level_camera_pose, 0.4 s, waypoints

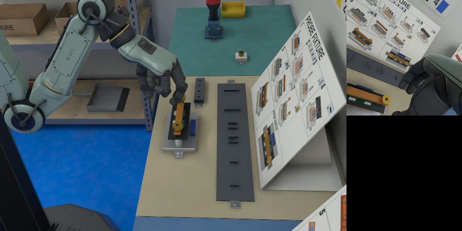R -73 587 828, 1 100 0, 94 -1 -35, 48, tips 19 23 149, 31 89 150, 8 90 150, -14 49 80. Camera 771, -5 62 78, 100 8 0
R482647457501600500594499465048t500500500i500500500m500500500r500500500

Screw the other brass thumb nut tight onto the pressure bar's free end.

done
